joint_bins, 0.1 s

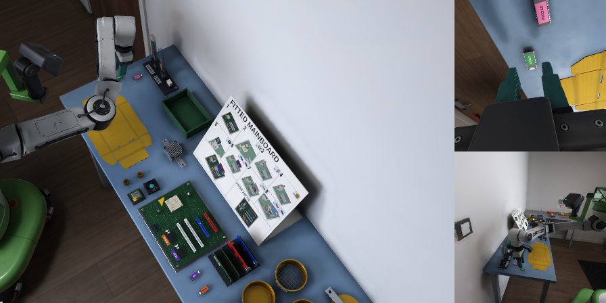R joints -39 74 -74 75 82 -102 73, 532 573 860, -18 -10 -98, 62 -79 -3, 31. Torso joints 337. Base. Camera 1105 -543 2425, -5 48 -88, 98 21 6

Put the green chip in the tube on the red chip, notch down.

126 127 128 123 129 127 127 84 128 128 128 128
